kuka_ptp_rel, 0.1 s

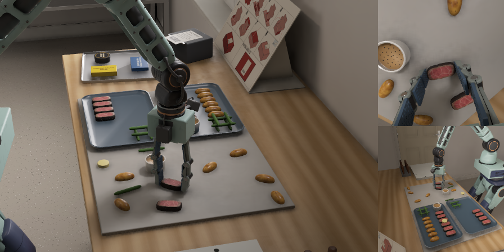R joints 6 39 17 113 -21 31 -36, 476 64 36, 0 0 -100, 88 -47 0, 55. Torso joints 383. Base. Camera 410 -1186 894, 7 87 -50, 100 -8 0

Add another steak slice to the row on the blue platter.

PTP_REL {A1 0.37, A2 -1.35, A3 1.48, A4 0.35, A5 -0.13, A6 1.35, A7 0.23}
GRIP(53.6)
